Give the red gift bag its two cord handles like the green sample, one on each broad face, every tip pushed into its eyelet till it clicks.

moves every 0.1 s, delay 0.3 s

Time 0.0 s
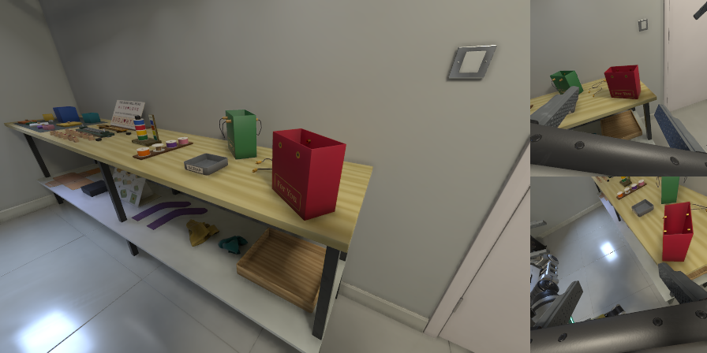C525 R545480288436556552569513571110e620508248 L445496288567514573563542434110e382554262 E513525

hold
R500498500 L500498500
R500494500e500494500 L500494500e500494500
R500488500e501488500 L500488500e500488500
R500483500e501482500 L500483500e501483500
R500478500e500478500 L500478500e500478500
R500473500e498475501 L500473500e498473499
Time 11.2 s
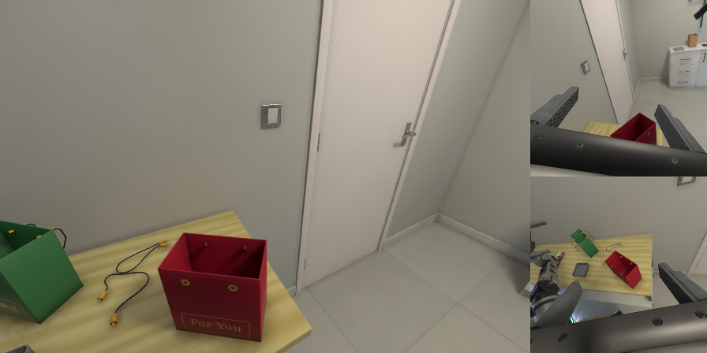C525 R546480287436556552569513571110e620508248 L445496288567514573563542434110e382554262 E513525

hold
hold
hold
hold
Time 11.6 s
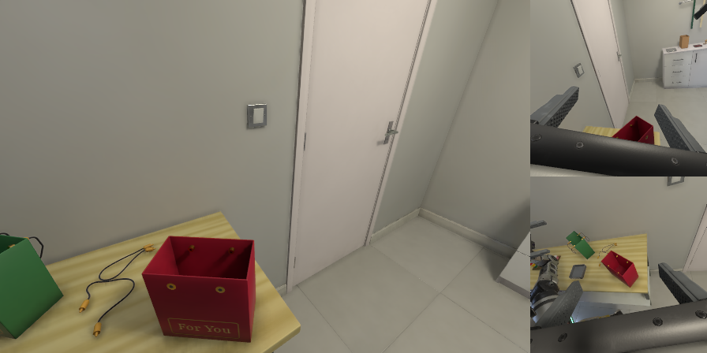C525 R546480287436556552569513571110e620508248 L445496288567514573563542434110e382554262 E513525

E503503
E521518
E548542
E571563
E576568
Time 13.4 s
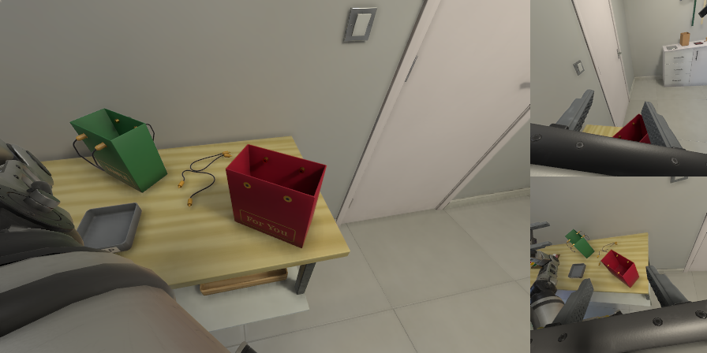C544 R562477277457558570589512545069e621502212 L472493315588516545535542416067e404551306 E533544

R477536531495490495500 L500542535493498509500
R478536530495490494500 L500543534493498509500
R478536530495489494500 L499543534493498509500
R478535531495489494500 L499543535493498509500
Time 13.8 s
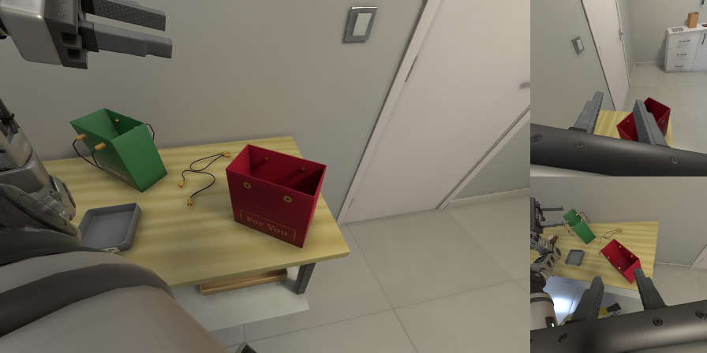C544 R552493290452567557582511556045e619505224 L473511330584530545532538413044e409563303 E533544

R477535531496490493500 L498542534493498509500
R477536530496490493500 L497542534493498509500
R478536530496490493500 L497542534493498509500
R479535530497490493500 L497543533492498510500
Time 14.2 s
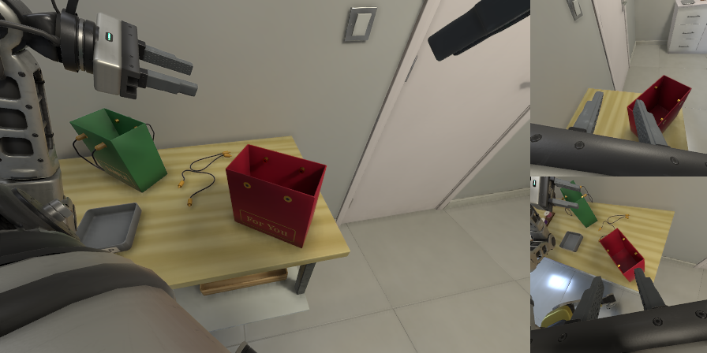C544 R542509304451575544573508568045e614509238 L473530345578546542529533410044e410569298 E533544

R478535530497490493500 L496543533492498509500
R478535530497490493500 L496542533492498509500
R478536530498490493500 L495542533492498509500
R478535531498490493500 L495541533491498509500
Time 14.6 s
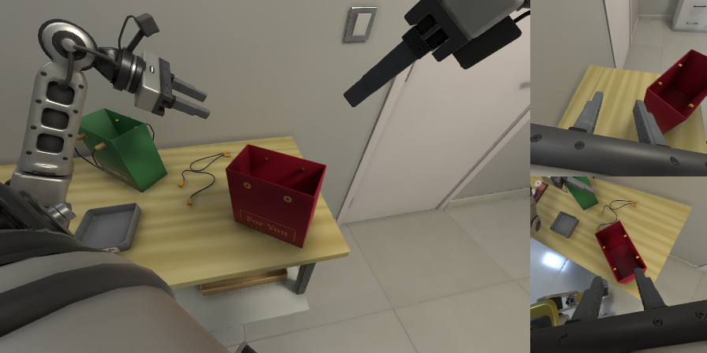C544 R532524317453582532562505578045e604512252 L471549360570561538527526407044e409569297 E533544

R477535531498490493500 L495541532491498509500
R478535530499491493500 L494541533491498509500
R481530526500494495500 L493541533491497509500
R485524521500497497500 L493540533490497510500
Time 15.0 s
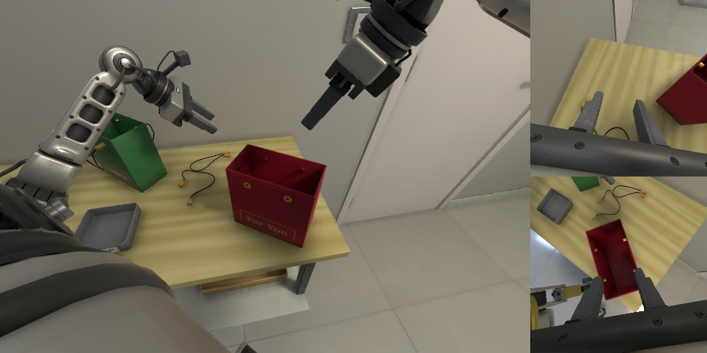C544 R522540330458588521549502587045e589516264 L469567374560574530526517405044e407563301 E533544

R489517515500498498500 L494540533490498509500
R493512511 L495538533491498508500
R497506506 L498531531494498506500
L502522528497499504500
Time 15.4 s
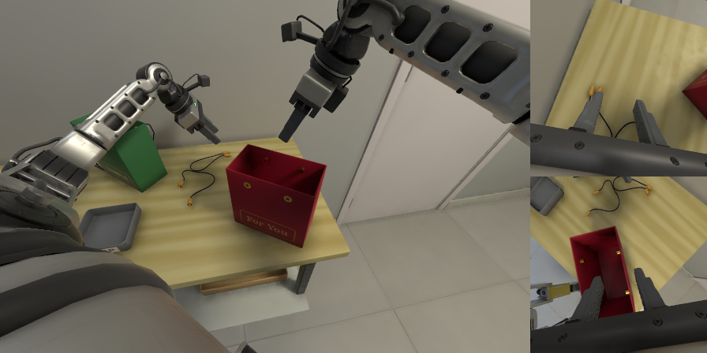C544 R515552340463591517542501591045e573519271 L466586388547586519527506404044e413557311 E533544

L504514521
L504508515500499500500
L502503509500499500500
hold
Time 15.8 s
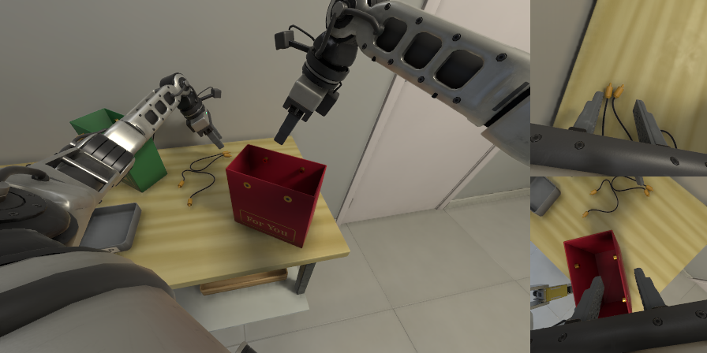C544 R513555343463591516541500591045e569520273 L465599400540591512528500404044e429557322 E533544

R500500500
hold
hold
hold
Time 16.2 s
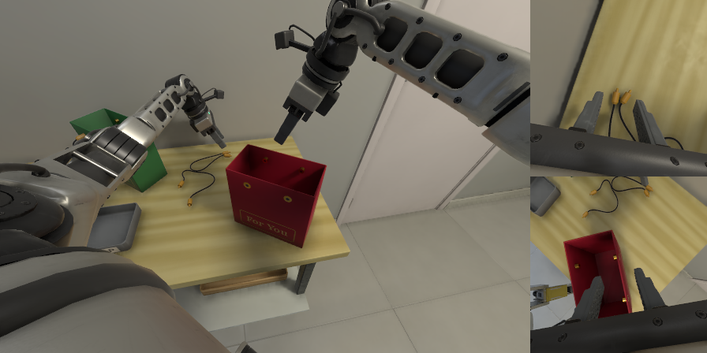C544 R513555343463591517541500591045e569520273 L466601403540591512529500404044e434555325 E533544

R499509500500500500485 L507501503500500500481
R499518500 L514503505
R500525500 L518506506
R500528500 L516510506
R499529500 L512515504
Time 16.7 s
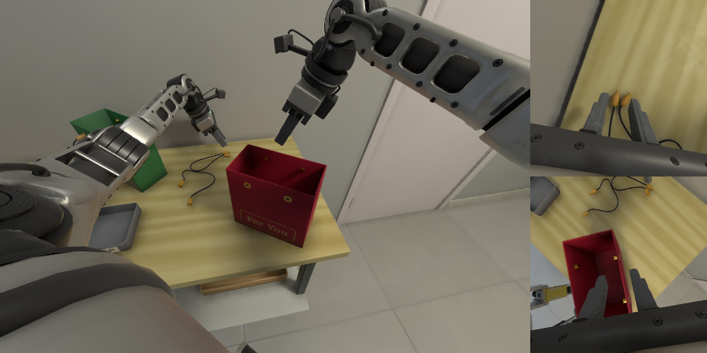C544 R513557343463592517541500591030e569520273 L468601404540591512529500404025e435555326 E533544

R500528500 L507518502
R500525500 L504518501
R500519500 L501516501
R500513500 L500513500
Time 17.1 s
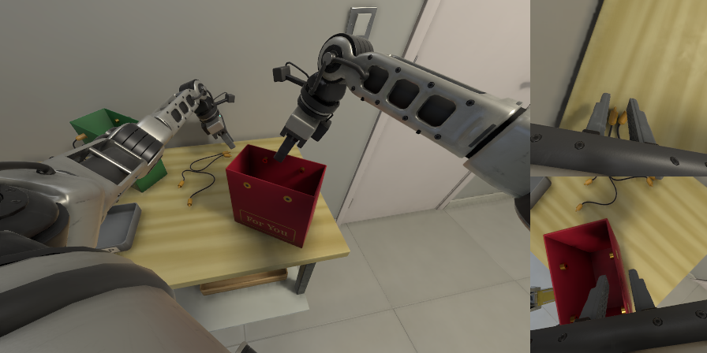C544 R513569343463591517541500591030e570527272 L474606406540591512529500404025e442555328 E533544

R500509500 L499509500
L496504499
R500501500 L492501498
L490501497
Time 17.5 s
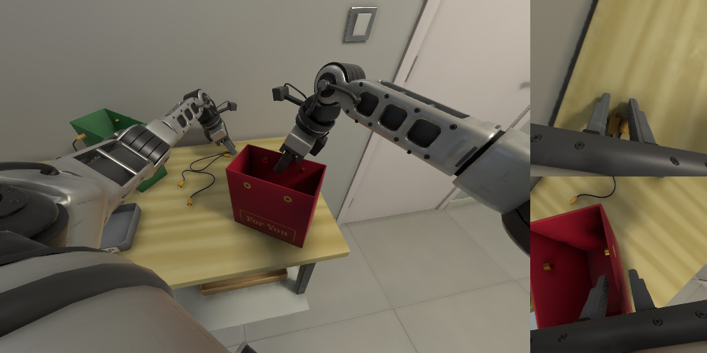C544 R513577343463591517541500591030e571531272 L475613406540591512529500404025e445556328 E533544

L490501497
L490501497
L490502497
L491502497
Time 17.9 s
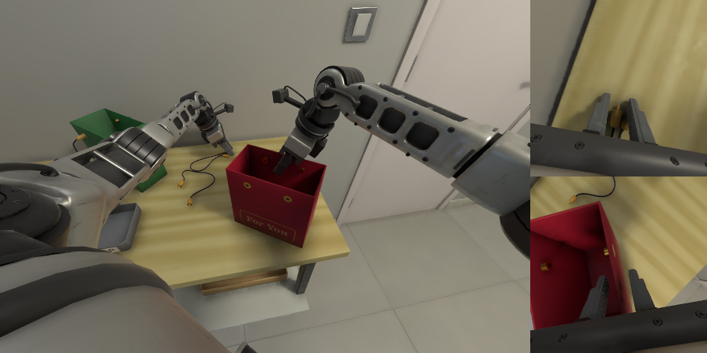C544 R513577343463591517541500591030e571532272 L472613406540591512529500404025e443556328 E533544

L491502497
L493502498
L495503499
hold
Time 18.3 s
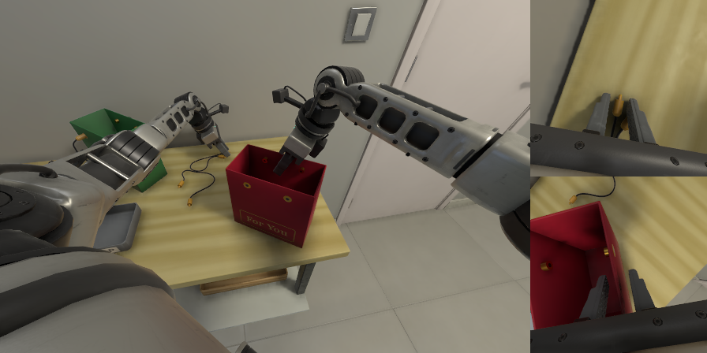C544 R513577343463591517541500591030e571532272 L468613404541591512529500404025e439557326 E533544

hold
L497501499
L497499500
hold
hold
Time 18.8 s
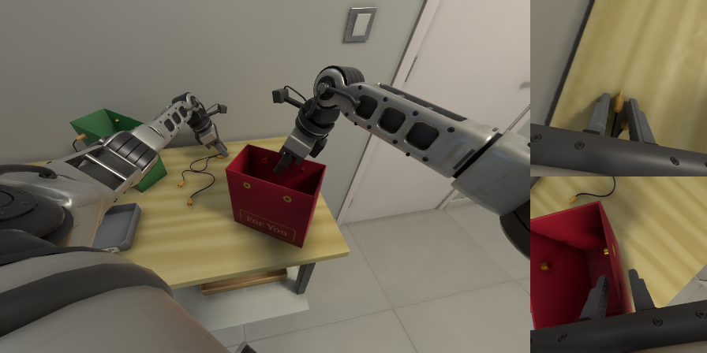C544 R513577343463591517541500591030e571532272 L467613404541590512529500404026e438557326 E533544

L501501500
L501502500
hold
hold
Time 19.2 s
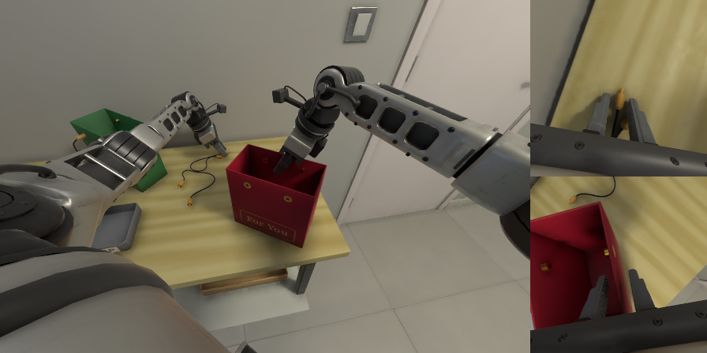C544 R513577343463591517541500591030e571532272 L466613404540591512529500404025e438557326 E533544

hold
R500500500500500501470 L500501500500500500474
hold
R500500500500500500500
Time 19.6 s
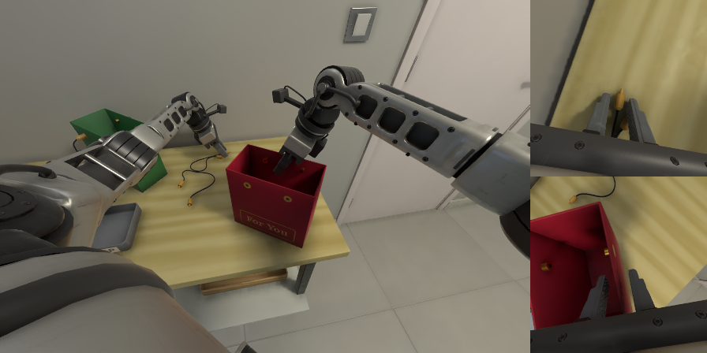C544 R513577343463591517541500591030e571532272 L466613404540591512529500404025e438557326 E533544

hold
hold
hold
R501498501500501500500 L501499500
R503492501500503500500 L501494500
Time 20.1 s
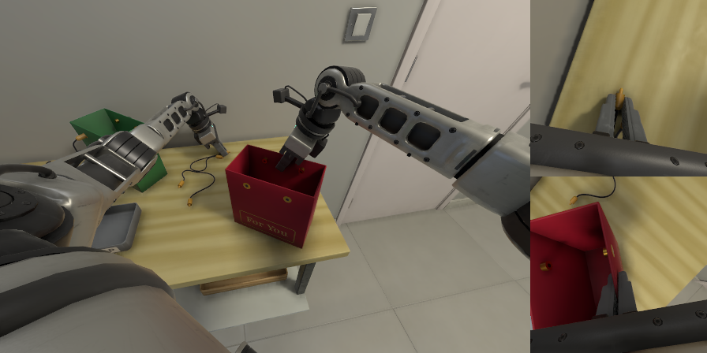C544 R513577343463591517541500591002e571532272 L466613404540591512529500404011e438557326 E533544

R505490501500507500500 L501489498
R508493501500510500500 L501487496e495503497
R511497502500513500500 L502488495
R513499502500515500500 L504489495500501500500
R514500501499516501500 L504489492
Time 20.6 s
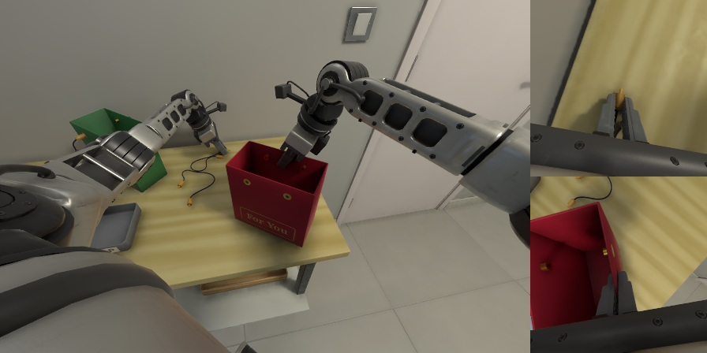C544 R514575343464591519546500589002e573531272 L467611404540591512529500404011e437557325 E533544

R514500501499517501500 L505488490500501499500
R514499501500517500500 L506488488
R514499500500517500500 L507487487500502500500
R513499500499517500500 L508485485
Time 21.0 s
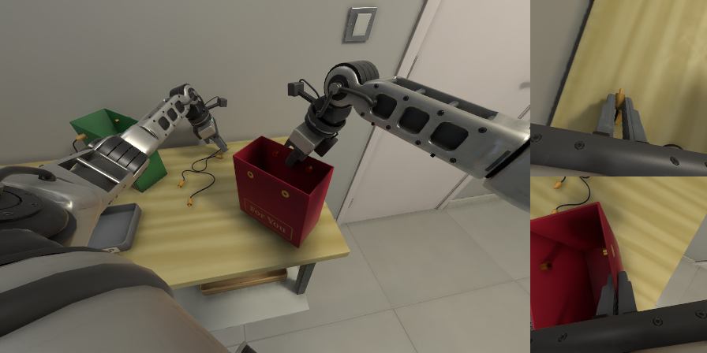C544 R519575344469591526564500577002e578530270 L468606401540591512528500404011e434559323 E533544

R512500500499518500500 L508482484
R511500499500517500500 L508480483499502500500
R512499499500517500500 L510480481
R512499499500517501500 L511481480500502499500
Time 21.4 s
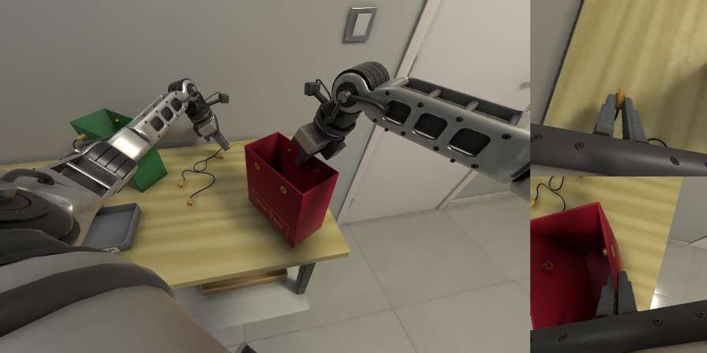C544 R525575344476591533582500557002e582528268 L471600395540591511526501403011e428560321 E533544

R511500498500517501500 L512482478500503499500
R510500498500516500500 L514480472500503500500
R508499499499514500500 L519478463500504500500e490501493
R506501499499511500500 L522477458500504500500
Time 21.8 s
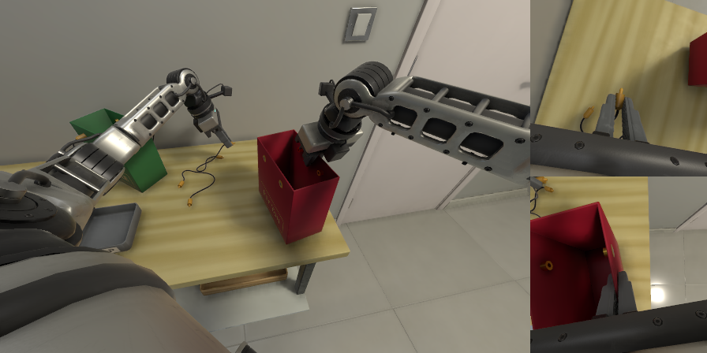C544 R530575344486591539594500534002e584526267 L475592387541591510524500403011e423559318 E533544

R504504499500508500500 L523477455499505500500
R503506499500505500500 L522479456499505500500
R501506499 L520482457499504500500
R500504500 L518486458499503499500
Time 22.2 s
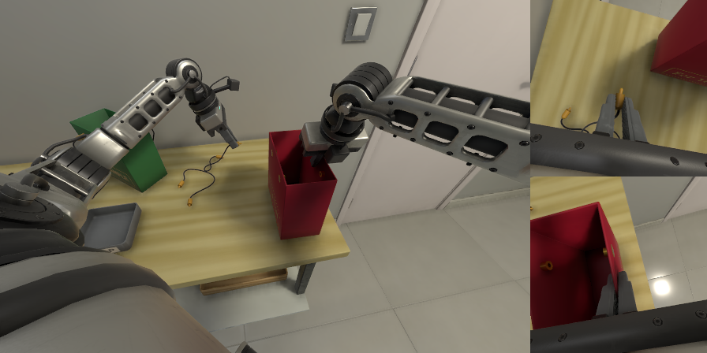C544 R534575343494591540599500513002e585525267 L483582372541591509519501402011e419559315 E533544

R499502500 L517490458499503499500e499504497
L517494460e503506499
L518496463500502500500e506506501
L515498468500502500500e507505502
